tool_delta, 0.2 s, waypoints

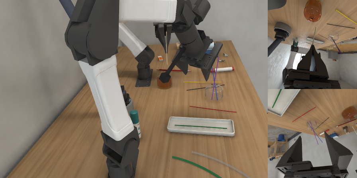R 160 329 687, 39 81 45, -70 -5 71, 75. L 94 313 915, -1 75 -66, 100 0 -2, 2. Camera 1276, -6 46 89, 99 13 0

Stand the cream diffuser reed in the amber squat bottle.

R501500497 L503490511507496502498
